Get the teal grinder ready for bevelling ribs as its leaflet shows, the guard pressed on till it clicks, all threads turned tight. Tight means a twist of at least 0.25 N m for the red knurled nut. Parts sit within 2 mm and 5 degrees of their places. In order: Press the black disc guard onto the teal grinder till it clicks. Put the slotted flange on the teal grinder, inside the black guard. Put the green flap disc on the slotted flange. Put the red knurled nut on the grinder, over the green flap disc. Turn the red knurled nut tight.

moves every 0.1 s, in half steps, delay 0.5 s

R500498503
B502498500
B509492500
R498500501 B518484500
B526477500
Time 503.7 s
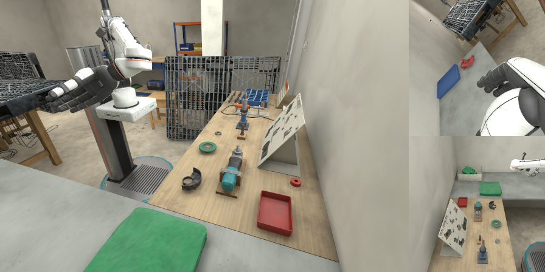C531 R377547396437526427435533568136t521485675i530648677m506649678r482650673l460647646e391499507

B533471501
B540465501
B544461501
B547458500
B548457500
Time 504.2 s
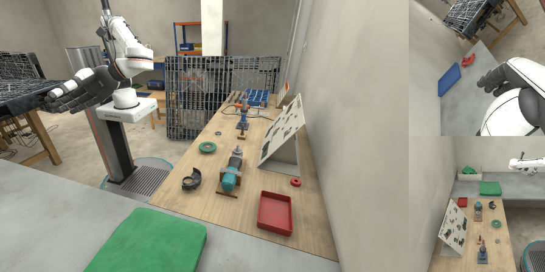C531 R381547388437526427435533568136t521485675i530648677m506649678r482650673l460647646e395499499

B549456501
B547458501
B544461501
B539465500
B533471500
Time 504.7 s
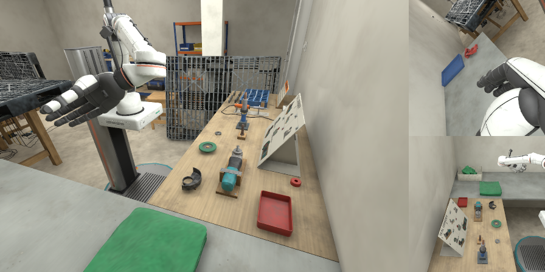C531 R397547360437526427435533568136t521485675i530648677m506649678r482650673l460647646e412499471

B526477500
B518484501
B509492501
hold
hold
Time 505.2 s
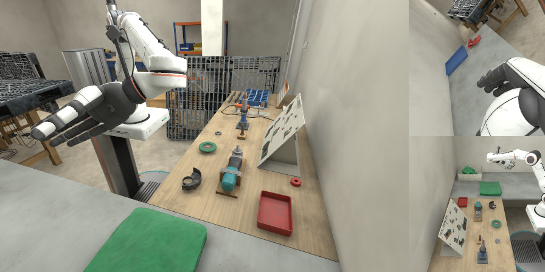C531 R413547333437526427435533568136t521484675i530648677m506649678r482650673l460647646e427499445

hold
hold
hold
hold
hold
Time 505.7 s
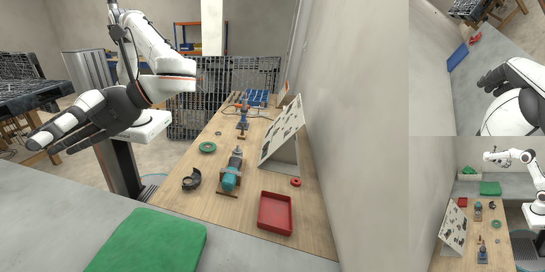C531 R416547329437526427434533568136t521484675i530648677m506649678r482650673l460647646e430499439

R500502503
R500516503e500518500
R500532503e500536500
R497546503e500546500
R497550503e502544499
R500550503e502544499
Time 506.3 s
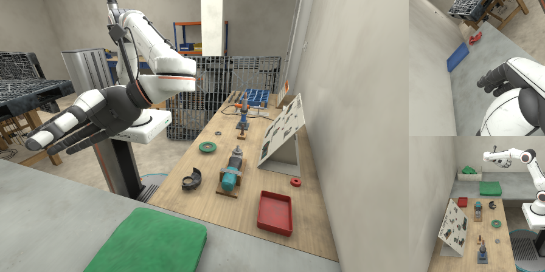C531 R416547328437526427434533568136t521484675i530648677m506649678r482650673l460647646e430499439

R500542503e502542499
R500536503e500542500
R498536501e500540500
R498534501e500538500
R498524504e498536501
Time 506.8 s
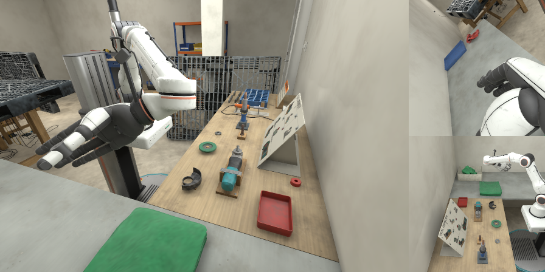C531 R417561328437526427434533568136t521484675i530648677m506649678r482650673l460647646e430510439

R498508504e498522504
hold
hold
hold
hold
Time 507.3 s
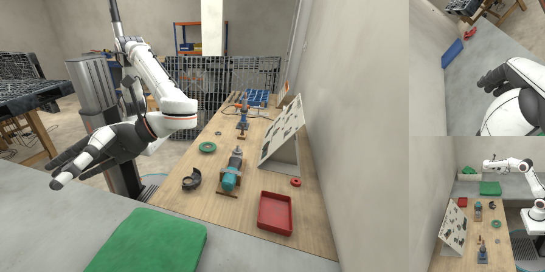C531 R416569328437526427434533568136t521484675i530648677m506649678r482650673l460647646e430521439

hold
Ri498500500m500488500r500497501
Ri496500500m500457491r500465500l501486506
Ri493500500m501426462r501423476l505444506
Ri494500499m503433441r503420439l510414475
Rm506464443r503452432l509431438
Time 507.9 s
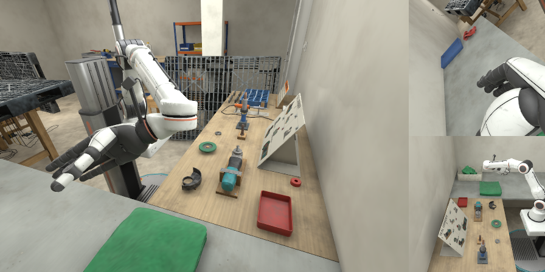C531 R416569328437526427434533568136t521484675i530648677m506649678r482650673l460647646e430522439

Rm502490473r502486455l505471442
Rm500497490r501498484l500498467
Rm500500495l501501492
Rm500500495r500500497l501500497
R501498504505494503500r500500497l500500498
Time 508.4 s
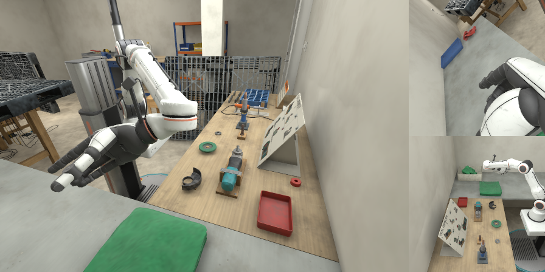C531 R416569328437526427434533568100t521484675i522645677m509566627r485561627l468567635e430522439

R502496506509488505500r500500497l500500498
R503494507512482508500r500500497l500501498
R505492509516478510500r500501498
R506492511519476513500
R507490512521474514500r500501499
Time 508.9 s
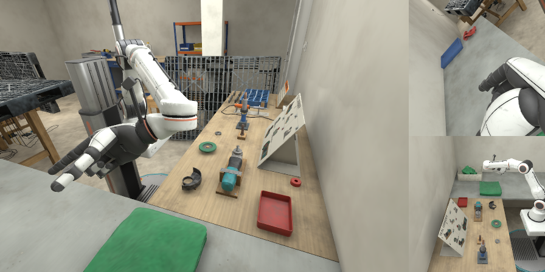C531 R416569328437526426434533568096t521484675i522643678m509562606r486556598l470554587e430521440

R509492511521472514500
R509492511520472515500
R507494512520474515500
R509494514520474515500
R510494512520472515500
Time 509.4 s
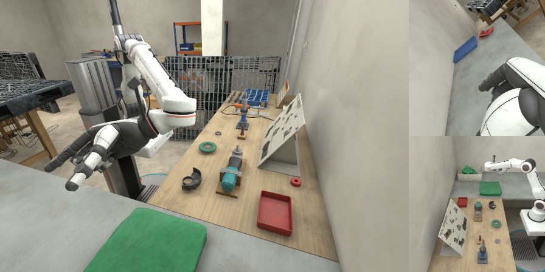C531 R419568329450532420419516557096t521484675i522643678m509562605r486557595l470555585e427515448

R511494514520472515500
R511496514520472515500
R511498514518472516500
R509498514517472517500
R511498514517472517500
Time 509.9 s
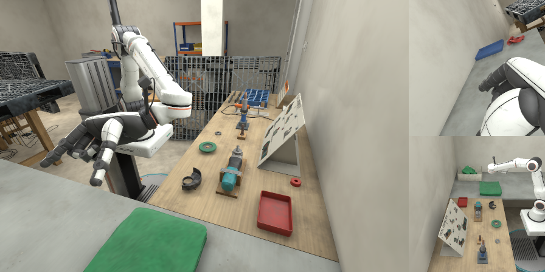C531 R422568332466542416406494535096t521484675i522643678m509562605r486557594l470555585e422509458

R513498516518472516500
R514498514517470517500
R513500516515470519500
R514502517515472519500
R515502516515472519500
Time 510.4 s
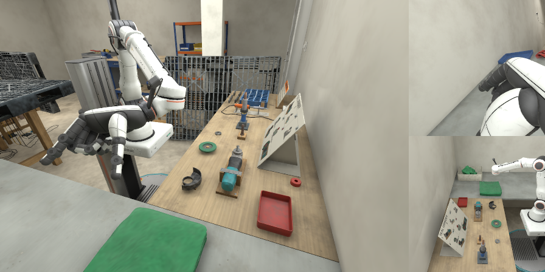C531 R426568335481553417403476506096t521484675i522643678m509562605r486557594l470555585e415505468

R517502517516470520500
R517504517514472520500
R517504517514472520500
R517506517514472520500
R515506519511472520500
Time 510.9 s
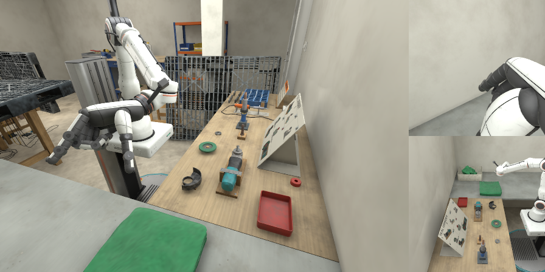C531 R431569339493564423411461476096t521484675i522642678m509562605r486557594l470555585e408502478

R517506517509472521500
R518506519510472522500
R518508519510470522500
R519512521510470522500
R519510521509472521500
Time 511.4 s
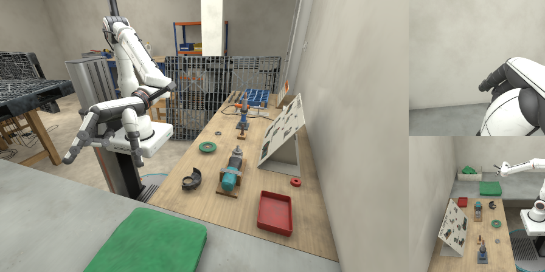C531 R436571344499573431430450448096t521484675i522642678m509562605r486557594l470555585e402501486

R519512521508472522500
R519512521508472522500
R519512521508470522500
R520512522506470523500
R518514522505472522500
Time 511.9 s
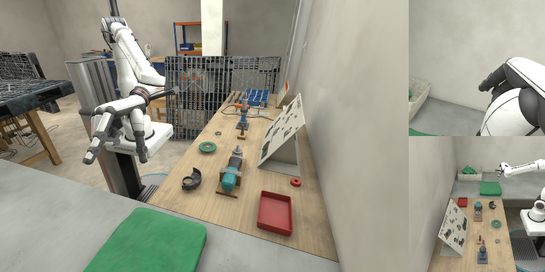C531 R442574350499579439462444427096t521484675i522642678m509562605r486557594l470555585e398502493

R520514522505472522500
R519516523505470522500
R518516522505470522500
R518516522503470523500
R519516523503472523500
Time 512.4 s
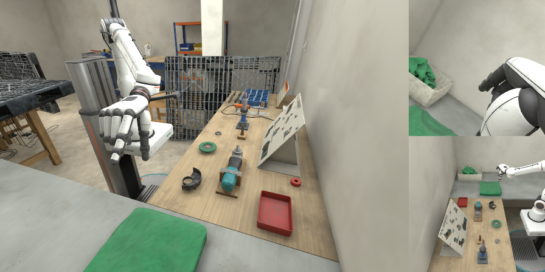C531 R446578355497583444493444418096t521484675i522642678m509562605r486557594l470555585e394502499

R520518525503470523500
R519518523502470522500
R518518522502472522500
R517518525502470522500
R517518525502468522500
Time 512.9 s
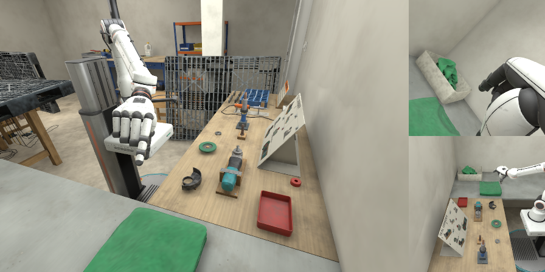C531 R451582361493584446528449418096t521484675i522642678m509562605r486557594l470555585e392503503

R516520523502470522500
R519520523501470520500
R517520525501470520500
R515522524501470520500
R516522526501468520500
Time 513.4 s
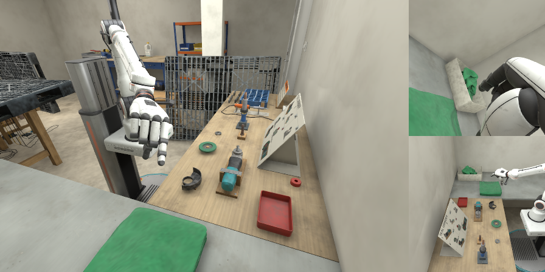C531 R457588368490582444563462432096t521484675i522642678m509562605r486557594l470555585e391504505

R517522525501468520500
R515522524499468518500
R513522523501468517500
R515522524501466517500
R513522523499468518500
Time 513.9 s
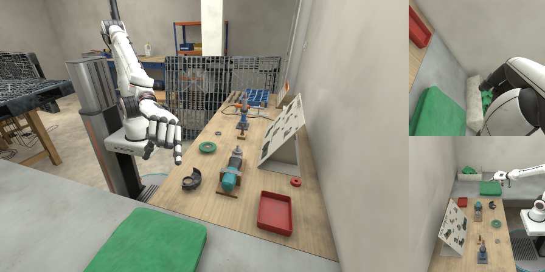C531 R461593373489580442584476451096t521484675i522642678m509562605r486557594l470555585e391504505

R513522523498468517500
R513522523500466516500
R510522522500466516500
R510524522500466516500
R510524522501466514500
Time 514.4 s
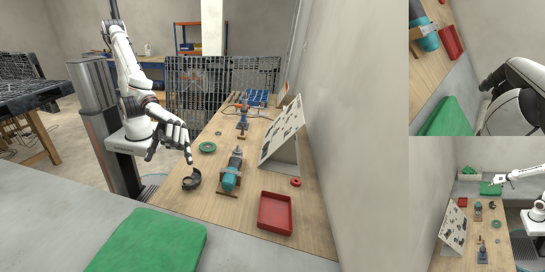C531 R466599380493578438598493479096t521484675i522642678m509562605r486557594l470555585e393503504

R510522522501466514500
R509522521500466513500
R509522521500464513500
R508524519500464513500
R508524519500466510500
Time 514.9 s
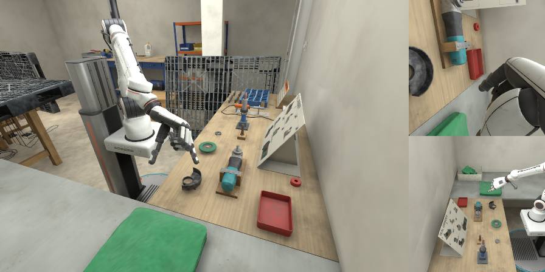C531 R470606386501577436599509511096t521484675i522642678m509562605r486557594l470555585e395502500

R506522521502466509500
R506522521502464509500
R506524521502462509500
R507524518501464507500
R505522516501464507500
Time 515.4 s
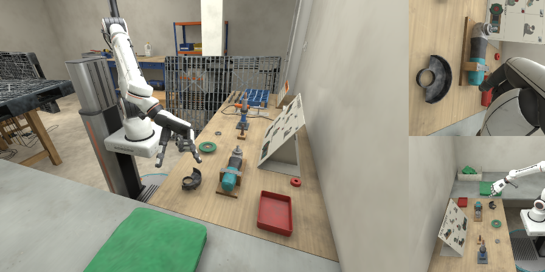C531 R473612392512577437588521543096t521484675i522642678m509562605r486557594l470555585e398502494

R504522515502464506500
R504520515503466503500
R503518513503470503500
R502514509503478503500
R501510507501484502500
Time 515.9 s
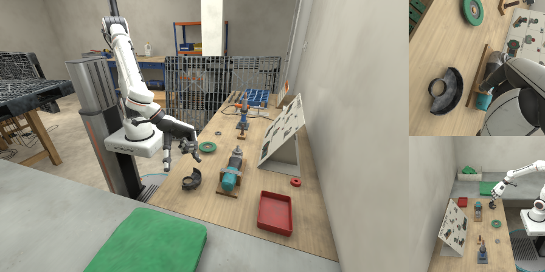C531 R476618398526579444566527570096t521484675i522642678m509562605r486557594l470555585e402501486

R501504504500490500500
hold
hold
R500500500503502500500
R501500502507500505500
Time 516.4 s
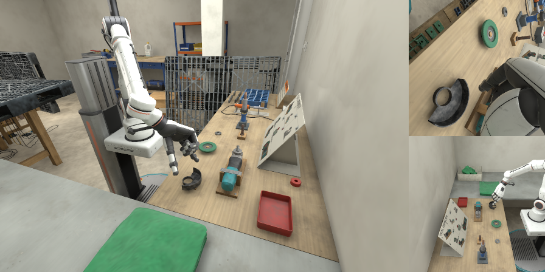C531 R477623401538581454544528585096t521484675i522642678m509562605r486557594l470555585e406502478

R504500502512500511500
R506502501517500517500
R506506501521500519500
R508514501525498521500
R510522500526498523500
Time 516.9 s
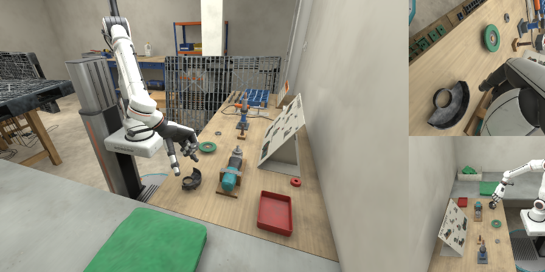C531 R477624402539581456542527587096t521484675i522642678m509562605r486557594l470555585e407502476

R509530498525500524500
R507534499525500524500
R507538499526498523500
R506540498525498521500
R503540497518500516500
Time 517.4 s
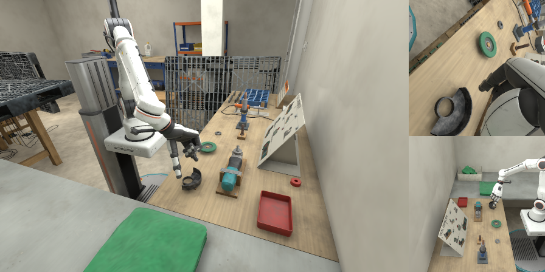C531 R478627403524593473537517591096t521484675i522642678m509562605r486557594l470555585e415506463

R502536499512500511500
R501530502505500506500
R501522502
R498510501
hold
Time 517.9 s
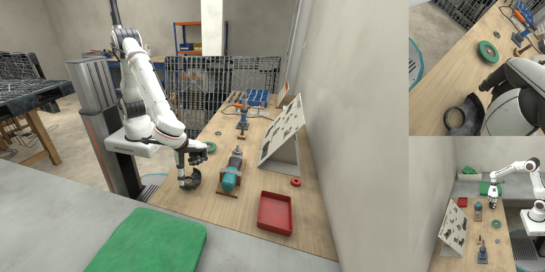C531 R479637404504600497534502594096t521484675i522642678m509562605r486557594l470555585e427517446

hold
hold
hold
hold
hold
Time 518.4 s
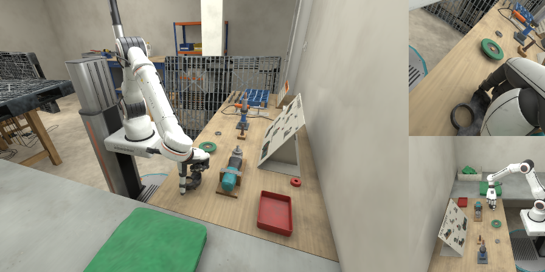C531 R479644404499600501534499594096t521484675i522643678m509562605r486557594l470555585e430520442

R498498504
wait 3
Rt500505501i500498500
hold
Rt500507501i500501499
Rt500509502i499500500
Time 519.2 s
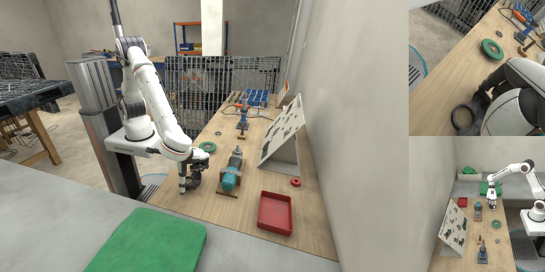C531 R479643404500600500534500594096t521484675i522642678m509562605r486557594l470555585e429519442

Rt500525504i500484502m500500496r500500496l500500497
Rt501539504i501466503m500499495l501500496
Rt501543502i502459502m500500495r500500496l501501496
Rt502544503i502462502m500500495r500500496l501501496
R497502500i502465501m500500496r500500496
R497500500m500500496r500501496l501501497
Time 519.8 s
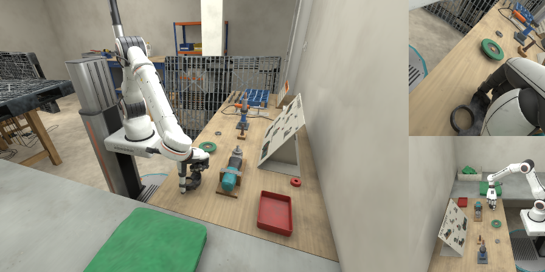C531 R479643404500600501534500594085t521493677i521636680m509562604r486557593l470556584e429520442

R497496500m500500496r500501496l500501497
R497490500m500500496r500501496l500501497
R500482500m500500496r499501496l500501497
R501472502
R500472503500504497500m500501497r499502498l500501498
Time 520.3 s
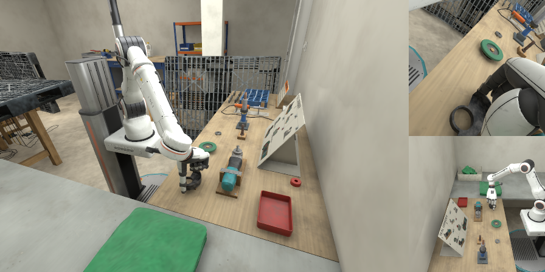C531 R479643404500600501534499594083t521492677i522632681m509562596r486557586l470557578e429519442

R500480503501510492500
R500484503500518487500m500502498r500502498
R500482503500524484500
R502478506501526482500
R503478507499528480500
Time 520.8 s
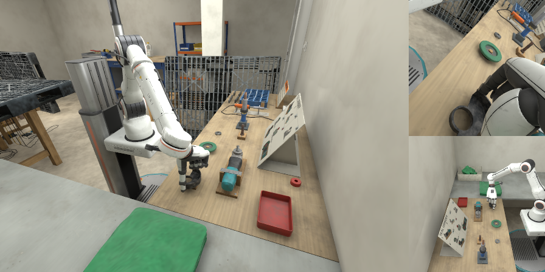C531 R480639404500600500534500594084t521491677i522631681m509562591r486558581l469559574e428518445

R508476509498530478500
R508476509496532480500
R509476511496532480500
R513476513496530480500
R517476515495530481500
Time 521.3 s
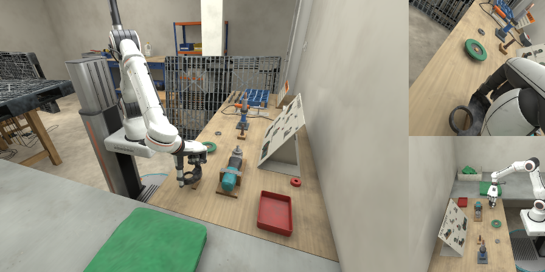C531 R481634405513599499552494585085t521491677i522631681m509564589r486560580l469559573e420512450

R518474516493530482500
R519474518492530483500
R526472520492532483500
R532472523491532482500
R537470527489530483500
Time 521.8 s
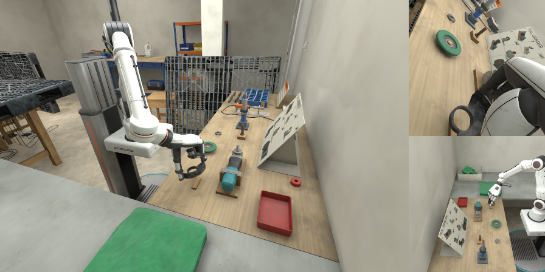C531 R486627407531594488574484565085t521491677i522631681m509564589r486560580l469559573e412506463

R545468530487532484500
R556466534486532486500
R566466540488530489500
R572466542494528492500
R577468541500528497500
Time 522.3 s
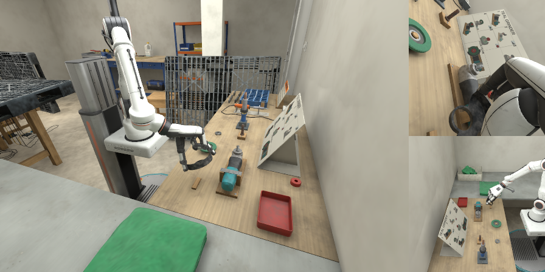C531 R493621410538588472586477545085t521491677i522631681m509564589r486560580l469559573e405502481

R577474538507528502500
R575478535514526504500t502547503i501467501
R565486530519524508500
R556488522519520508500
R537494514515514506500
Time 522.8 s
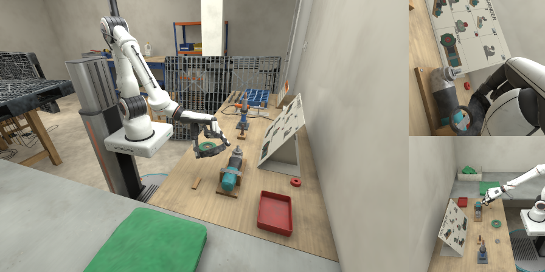C531 R509612419533582454594473520085t521491677i522631681m509564589r486560580l469559573e397502492

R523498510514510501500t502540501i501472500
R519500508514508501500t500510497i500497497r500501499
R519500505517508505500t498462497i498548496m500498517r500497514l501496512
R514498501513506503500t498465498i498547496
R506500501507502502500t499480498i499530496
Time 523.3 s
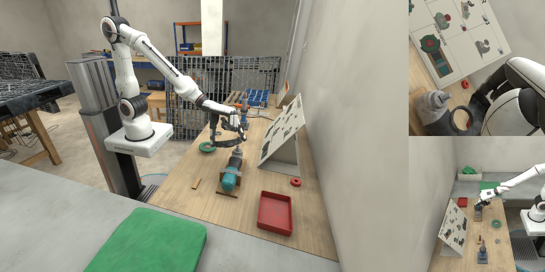C531 R526609427515591462598480492029t523530680i523597683m509564589r486560580l469559573e403501487

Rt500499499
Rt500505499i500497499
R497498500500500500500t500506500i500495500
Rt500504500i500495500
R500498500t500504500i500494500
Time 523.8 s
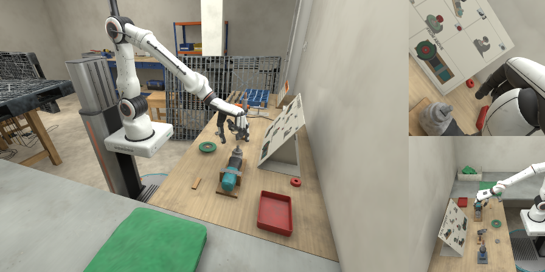C531 R530610428511595471597484484070t521506678i521635679m509562604r486557592l470555584e408502485

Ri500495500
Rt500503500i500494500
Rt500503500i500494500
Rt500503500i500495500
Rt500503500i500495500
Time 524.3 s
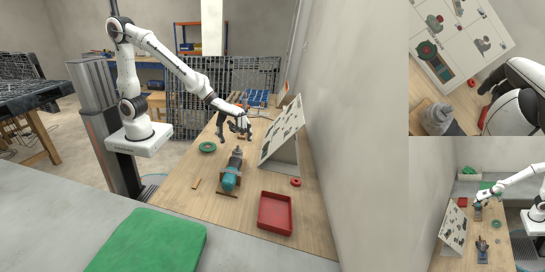C531 R529610428510595471597485484061t521513677i522629678m509562605r486557593l470555584e408502485

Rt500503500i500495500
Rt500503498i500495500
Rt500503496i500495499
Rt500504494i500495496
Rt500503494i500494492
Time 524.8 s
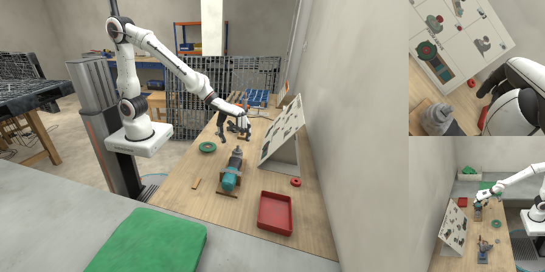C531 R530610428510595471597485484052t521518677i522620678m509562605r486557593l470555584e408502485

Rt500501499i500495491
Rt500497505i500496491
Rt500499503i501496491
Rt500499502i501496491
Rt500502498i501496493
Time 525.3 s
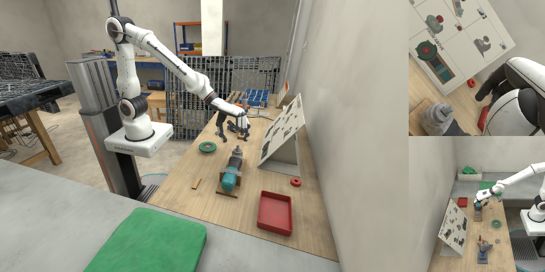C531 R530610428510595471597485484040t522524670i522610673m509562605r486557593l470555584e408502485

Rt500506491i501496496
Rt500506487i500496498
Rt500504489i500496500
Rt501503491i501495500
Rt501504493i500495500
